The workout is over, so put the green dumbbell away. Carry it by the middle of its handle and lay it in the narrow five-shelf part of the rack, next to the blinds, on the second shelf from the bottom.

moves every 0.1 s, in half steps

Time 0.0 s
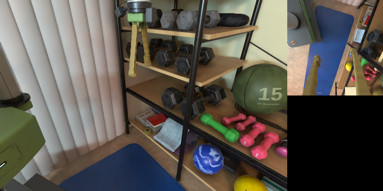C529 R495541370500600500542500591096e407388313

R498498500
R502498498500498500500
R505498495502492498497
R511498491505486495500
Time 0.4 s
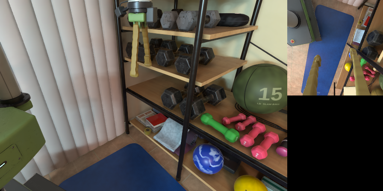C529 R496540369501600501539498592093e407388312

R516496486507480493500
R522494481509474491500
R526494479511470489495
R529496476511468489500
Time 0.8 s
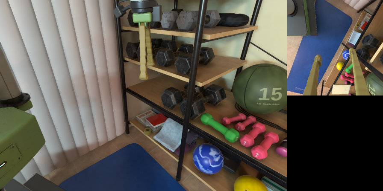C529 R502540365507599510519489598088e404388309

R531496478511468489497
R532496480511468489500
R532498480511466489497
R534500480511466489500
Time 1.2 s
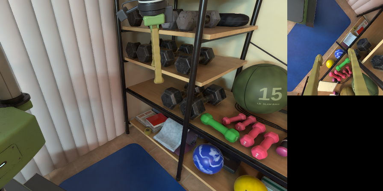C529 R509540360511597520493481598083e405387307

R534500482511466489500
R534500484511466489500
R534502486511466489495
R534504486511468489500
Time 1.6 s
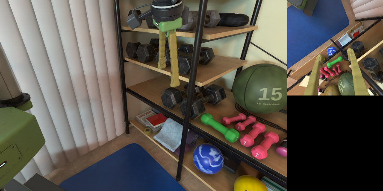C529 R517540356512594531467474591078e409388306

R537506487513468488496
R539508489513466488500
R539508491511466489500
R539512493511466489500
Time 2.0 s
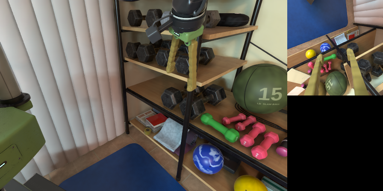C529 R525542354510590543443470577075e419390306

R540514495511466489494
R542516497511466489500
R544518500511468489495
R547522502511468489500
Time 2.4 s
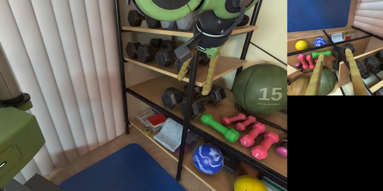C529 R535546353505585552424470557066e433395306

R547524504511466489496
R547528508511466489500
R550530510511466491495
R550530512511466491500
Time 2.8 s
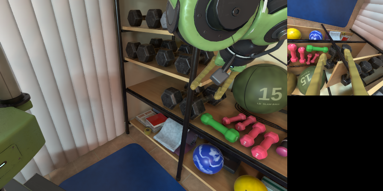C529 R546553355497580559410472533057e449403306

R552532512513466488495
R552536514513468488500
R555538517511468489497
R557542521511468489500
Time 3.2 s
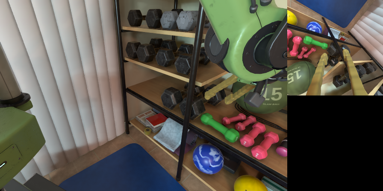C529 R558561358488575565403479507050e466415307

R555546523511468491500
R558550525511466491500
R560552529511466489500
R558554529513468488500
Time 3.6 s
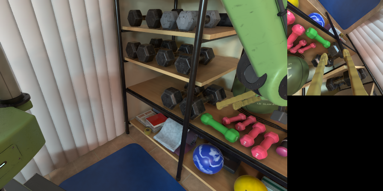C529 R571573363477571566403486480050e483432309

R559560533513468488500
R559566535511468489500
R555572539511468489500
R543572537509474491500
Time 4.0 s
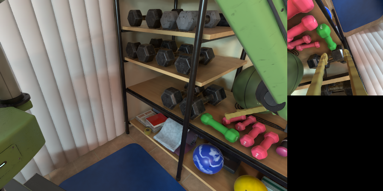C529 R583588371465568565410496456050e497455314

R528568533507482493500
R513552525505490495500
R502536518
R497520510500500498500
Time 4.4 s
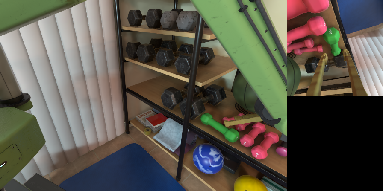C529 R586598376462566565413500450050e503470317

hold
hold
hold
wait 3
R498496500
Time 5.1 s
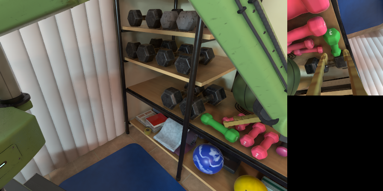C529 R586599376463567565413500450050e503470318

hold
hold
hold
R495506507
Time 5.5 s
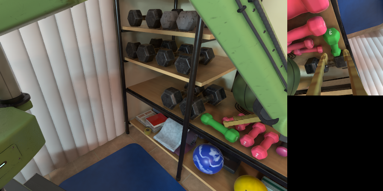C529 R586599376463567565413500450050e503470318

R490518515
R485532524
R481540529500502500500
R482544531
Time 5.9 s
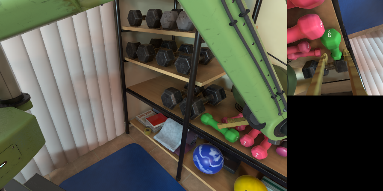C529 R582607381463567565413500451050e503474320

R483540528
R487534524
R488524518
R492520513
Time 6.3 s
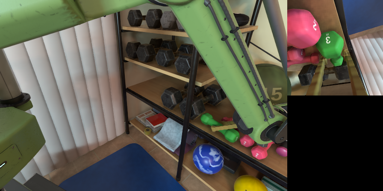C529 R580614386463567565413500451050e504479323

R493514511
hold
R498500502
hold
hold
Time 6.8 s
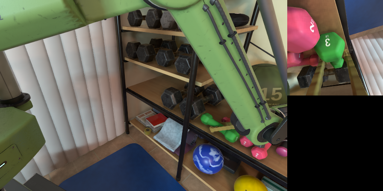C529 R579615387463567565413500451050e504480324

R498498500500500498460
R498498500500500498460
R498498500500500500460
R500498500
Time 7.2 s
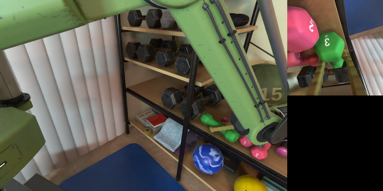C529 R579615387464567565413500451043e504480324

R500498500500500500460
R500498502500500500465
R498498500
hold
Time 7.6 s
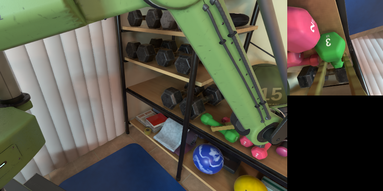C529 R579615387464567565413500451031e504480324

hold
hold
R498494498498500498500
R497486494494500497500
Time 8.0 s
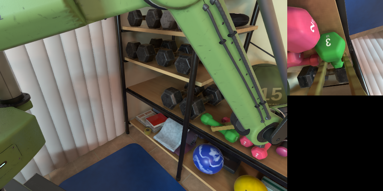C529 R579615387464567565413500451031e504480324

R499474488491500495500
R502460482489500493500
R501450478491500495500
R501438476
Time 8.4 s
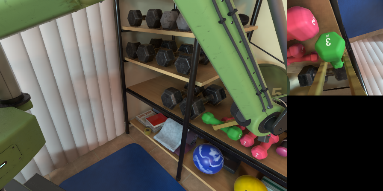C529 R579610383467573560413500451030e501471324

R501444480
R500460484500500500500
R499476492
R500484496
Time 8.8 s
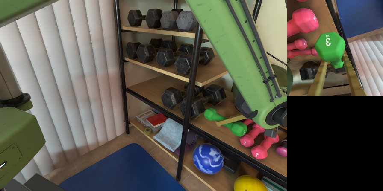C529 R579602380467573559413500451030e500464322

hold
hold
R489484489
R477476479
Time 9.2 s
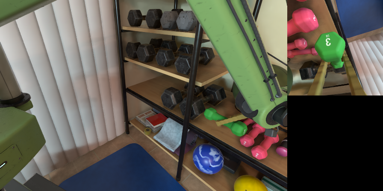C529 R579602380467573559413500451030e499463322

R462466467500502500500
R449462460500502500500
R432450454500502500500
R420446456500504500500
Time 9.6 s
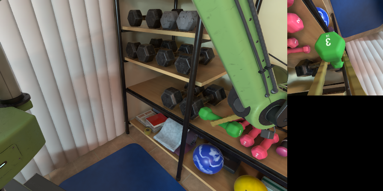C529 R568595372468573560412500453030e494451317

R409444463500506500500
R405446480500506502500
R402450504500506502500
R403456528500506502500
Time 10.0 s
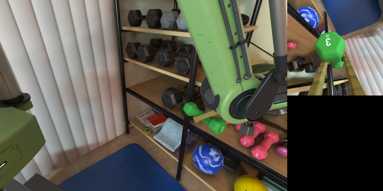C529 R548585367472573562409500458030e483434315

R412466553502508500500
R420476571502510500500
R428482584500510502500
R437488591500510502500
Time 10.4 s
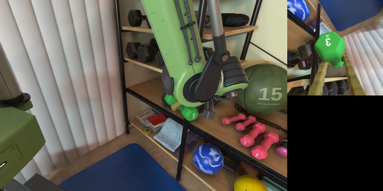C529 R530581382477573564406501465030e474425322

R445494594502512500500
R448498597502514500500
R454500599502514502500
R458504602502512502500
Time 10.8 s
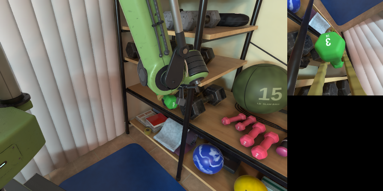C529 R519582403483572567403501475030e468424334

R463510603502514500500
R467516603502516500500
R471520602502518500500
R475524604502520500500
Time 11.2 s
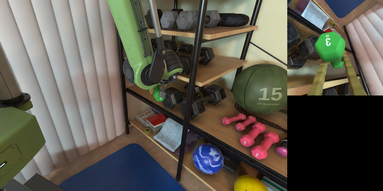C529 R512587425492572569401501487030e464427349

R478528601502522500500
R480534599502524500500
R486540598502526500500
R490542598502528500500
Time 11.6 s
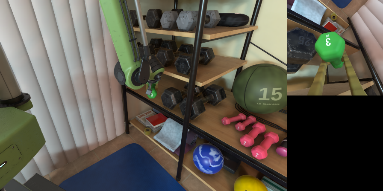C529 R508595447505571570400502506030e460436365

R494542596502532500500
R497542589504536500500
R502536580504536500500
R505526568502536500500
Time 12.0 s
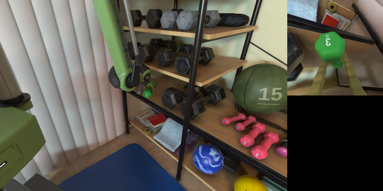C529 R508605466523570568405501531030e455447381

R507518558502536500500
R510512547502534500500
R513506541502530500500
R513500537504528500500
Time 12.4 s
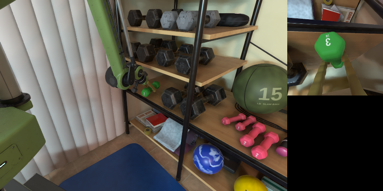C529 R510610477540569560416501555030e448453390

R516498534504524498500
R520500534502520498500
R520504532500514500500
R517506526502508500500
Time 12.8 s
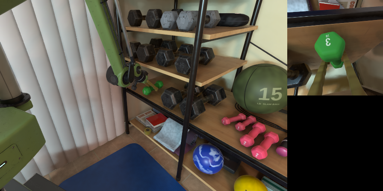C529 R515612484549568554425500567030e445457394

R514508516502504498500
R509510511
R503508506500502500500
R498504500
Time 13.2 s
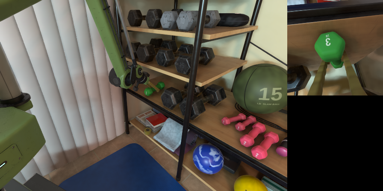C529 R517615487550568554427500568030e446462396

R498500498
hold
hold
R498492498500500500500
hold
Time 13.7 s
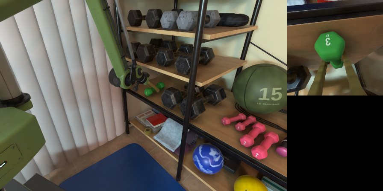C529 R517615487550568554427500568030e446462396

hold
hold
R498498500500500500523
hold
hold
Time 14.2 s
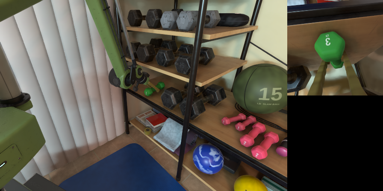C529 R517615487550568554427500568032e446462396

hold
hold
hold
hold
